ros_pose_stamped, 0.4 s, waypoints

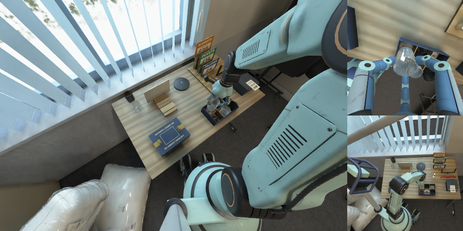R 355 -46 144, -2 0 -100, 30 -95 -1, 47, tips 0 -31 146, 27 17 146, -28 16 146. Base. Camera 35 206 690, 42 -3 -91, -7 -100 0
pose: {position: {x: 0.3552, y: -0.0458, z: 0.1443}, orientation: {x: -0.988, y: -0.152, z: 0.010, w: 0.003}}
gripper: {position: 0.0470}
thumb: {thumb_x: 0.0000, thumb_y: -0.0307, thumb_z: 0.1462}
index: {index_x: 0.0272, index_y: 0.0165, index_z: 0.1463}
middle: {middle_x: -0.0275, middle_y: 0.0164, middle_z: 0.1462}
base: {forward: 0.0000, left: 0.0000, turn_left: 0.000}

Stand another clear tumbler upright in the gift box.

pose: {position: {x: 0.3547, y: -0.0447, z: 0.1008}, orientation: {x: -0.988, y: -0.152, z: 0.009, w: 0.003}}
gripper: {position: 0.0322}
thumb: {thumb_x: 0.0000, thumb_y: -0.0145, thumb_z: 0.1398}
index: {index_x: 0.0055, index_y: 0.0051, index_z: 0.1373}
middle: {middle_x: -0.0066, middle_y: 0.0050, middle_z: 0.1371}
base: {forward: 0.0001, left: 0.0000, turn_left: 0.000}
